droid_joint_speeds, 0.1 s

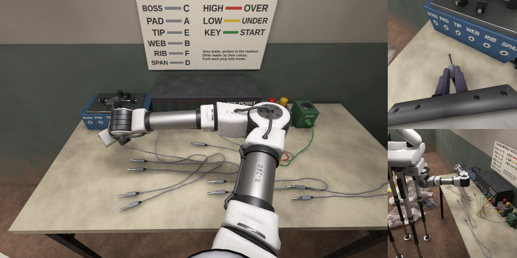R joints 10 95 -94 117 -122 56 54, 598 460 874, 30 60 -74, 90 -43 2, 12. Torso joints 570. Base. Head 20 44. Camera 248 28 1366, 68 24 -69, 34 -94 0

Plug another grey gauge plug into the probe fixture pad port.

[-0.50, 0.15, 0.00, -0.24, -0.10, 0.48, 0.88, 1.00, -0.034, 0.000, 0.000, 0.00, 0.00, 0.00]
